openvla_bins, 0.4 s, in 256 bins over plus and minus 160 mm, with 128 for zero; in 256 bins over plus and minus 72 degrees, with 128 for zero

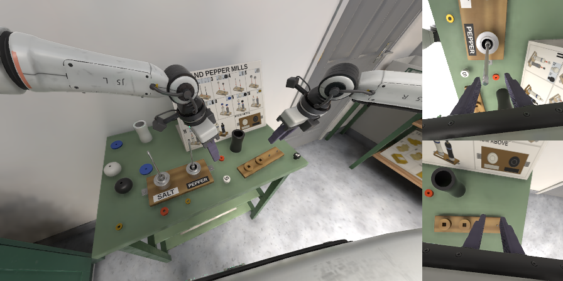R 249 -9 536, -11 46 88, 91 -30 28, 34. L -1 35 485, 24 57 79, -51 -62 60, 57. Base. Camera 469, 0 -69 -72

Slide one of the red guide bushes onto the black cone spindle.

128 128 128 128 128 128 67 160 138 170 124 129 140 76 128 128 128
